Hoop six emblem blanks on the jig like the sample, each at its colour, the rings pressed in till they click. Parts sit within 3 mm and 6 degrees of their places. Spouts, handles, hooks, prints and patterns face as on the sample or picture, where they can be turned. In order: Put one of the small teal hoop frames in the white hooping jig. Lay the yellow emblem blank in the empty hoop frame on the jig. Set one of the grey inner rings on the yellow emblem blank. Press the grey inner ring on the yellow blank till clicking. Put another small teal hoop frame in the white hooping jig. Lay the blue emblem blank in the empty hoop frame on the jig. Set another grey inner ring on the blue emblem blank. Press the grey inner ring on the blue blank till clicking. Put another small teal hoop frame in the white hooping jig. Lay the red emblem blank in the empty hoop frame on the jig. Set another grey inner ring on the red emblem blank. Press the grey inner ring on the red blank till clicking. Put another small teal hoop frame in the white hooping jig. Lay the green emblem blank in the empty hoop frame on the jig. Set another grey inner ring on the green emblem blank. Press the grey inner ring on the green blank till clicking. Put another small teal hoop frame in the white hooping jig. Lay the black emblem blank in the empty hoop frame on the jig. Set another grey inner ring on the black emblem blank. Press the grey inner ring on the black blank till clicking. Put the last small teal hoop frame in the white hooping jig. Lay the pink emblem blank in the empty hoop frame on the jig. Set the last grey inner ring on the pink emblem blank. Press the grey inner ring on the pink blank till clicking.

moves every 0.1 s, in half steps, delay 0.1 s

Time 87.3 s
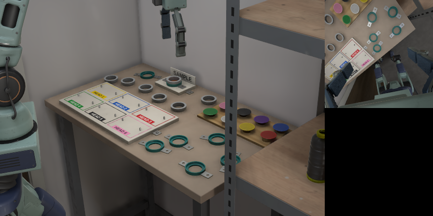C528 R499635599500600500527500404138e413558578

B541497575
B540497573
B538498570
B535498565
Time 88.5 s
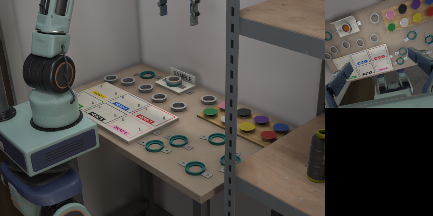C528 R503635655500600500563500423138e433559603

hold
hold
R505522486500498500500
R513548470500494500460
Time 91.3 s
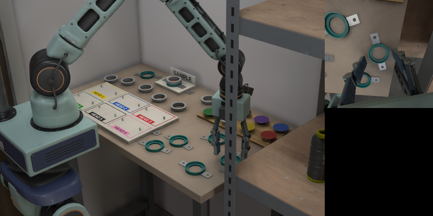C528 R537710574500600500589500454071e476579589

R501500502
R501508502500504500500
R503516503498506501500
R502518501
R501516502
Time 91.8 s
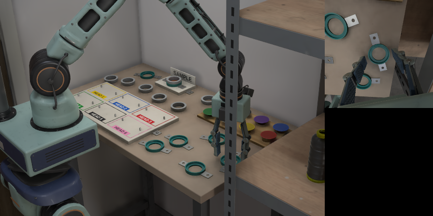C528 R537712575500600500587500451071e477580589

R500510500
hold
hold
R500500500502500499483
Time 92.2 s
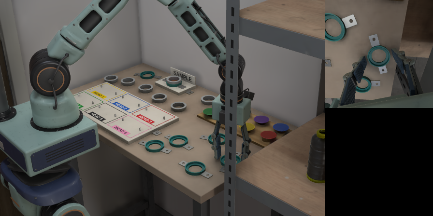C528 R537714575500600500587500451071e478581590

hold
R500500500500500500500
hold
hold
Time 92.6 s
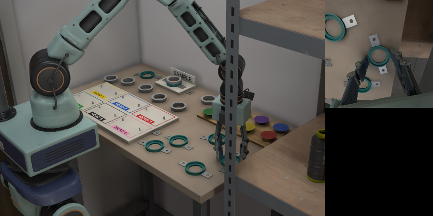C528 R537714575500600500587500451059e478581589

hold
R500496500
R498472501500498500500
R493448506500494500500
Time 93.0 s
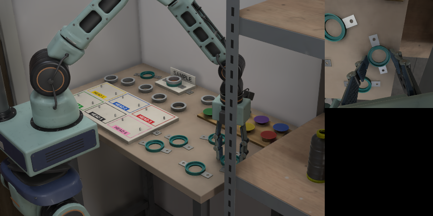C528 R537714575500600500587500451059e478581589

R475442529500488500500
R455450555500482500500
R439470576498478501500
R431486584499476502500
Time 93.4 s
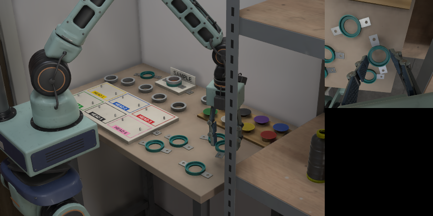C528 R532703581501600500591499459059e468572591

R429496585501476502500
R427500585501476502500
R429500585501476502500e458482528
R430500587501476502500e458484528
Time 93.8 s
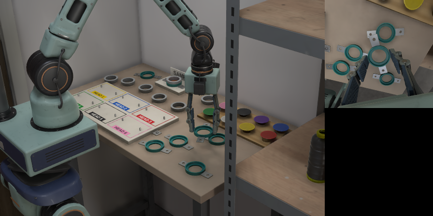C528 R517701599501600499597499476059e457566596

R430500587502476501500e459486523
R428500587502476501500e462488520
R428500587501476502500
R429500585500478500500
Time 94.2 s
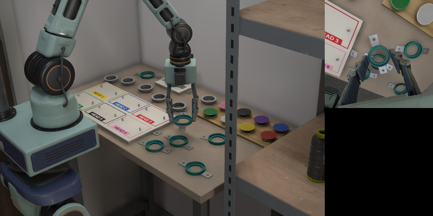C528 R501701618500600500600500494059e448563602

R428500587500476500500
R429500585501476502500
R429500585501476502500
R429500585502476501500
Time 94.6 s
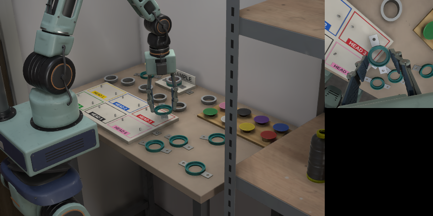C528 R486701637500600499599500512059e441562607

R428500587502476501500
R428500587501478502500
R428500587500476500500
R428500587502476499500
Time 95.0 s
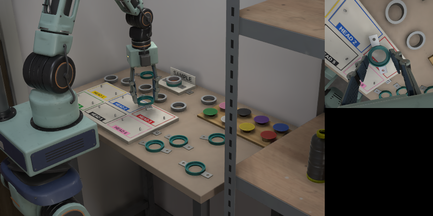C528 R470701656500600499596500529059e435563613

R427500585502476501500
R429500585501476502500
R429500585500476500500e471520541
R429502585502476499500e470522543
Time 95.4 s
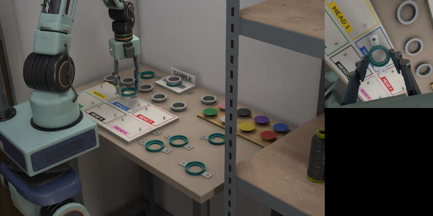C528 R455701675500600499589500547059e431566621

R427506585502476501500
R433510582502478501500
R450522561500482500500
R467532538502488499500
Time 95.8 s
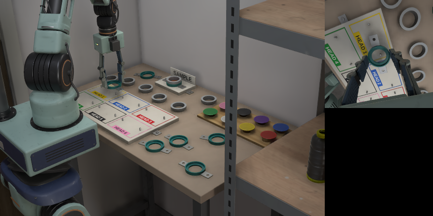C528 R440702693500600499579500562059e425572632

R484524519502494501500
hold
hold
hold
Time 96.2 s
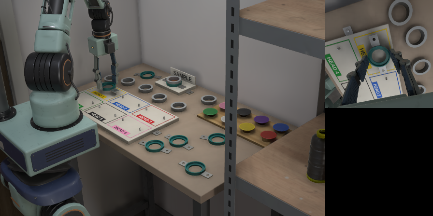C528 R435707698500600500575500566059e424576636

R502504499
R502510501
R502516501500498500500
R500518500
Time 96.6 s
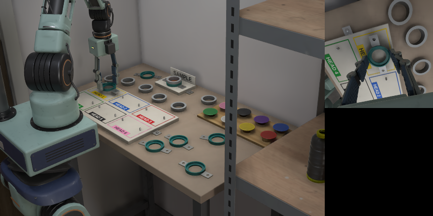C528 R435708698500600500575500566059e425576637

R500512500
R500506500500500500512
hold
hold
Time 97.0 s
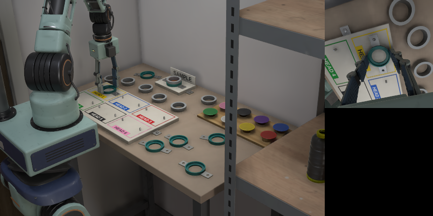C528 R435710698500600500575500567059e425578638

R500500500
R502498499500502500500
R505478497500506500500
R516460490500510500490
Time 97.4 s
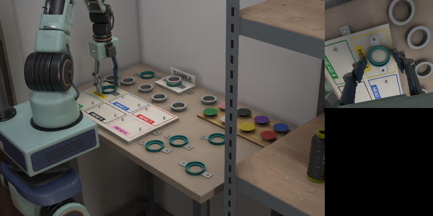C528 R435710698500600500575500566071e425578638

R544458470500520500500
R570472451500528500500
R584484443500532500500
R586494442500532500500
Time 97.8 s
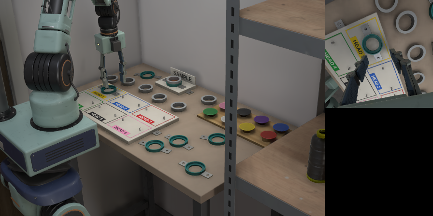C528 R444703692500600500584500555061e427572631

R586498442498532501500
R589500439498532501500
R589500439500532500500e524496481
R589500437499532498500e525496483
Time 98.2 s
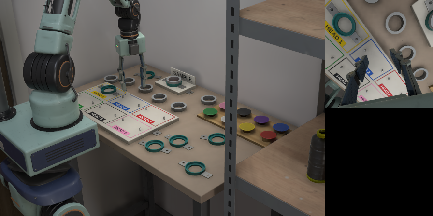C528 R463702679500600500594500533061e434569625

R589500439499532498500e529498484
R589500439499532498500
R586500440498532501500
R589500437498534501500
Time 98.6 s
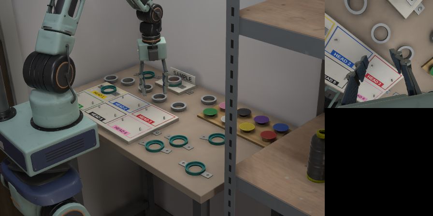C528 R482702666500600501600500509061e440569621

R591500439500534500500
R588500440499532498500
R588500440499532498500
R589500439499532498500
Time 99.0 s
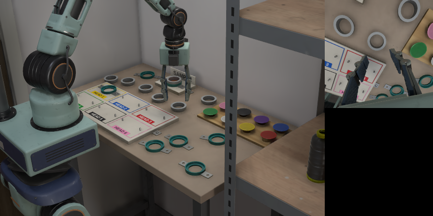C528 R501702653500600500599500484061e449571618

R589500439500532500500
R589500439500532500500
R588502440499532498500
R588500440499532498500e542528495
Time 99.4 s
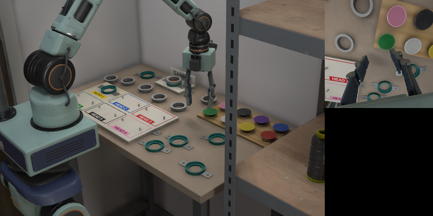C528 R521702639499600500592501461061e459575615

R588500440500532500500
R588502440499532498500
R588504440499532498500
R580508444499530498500
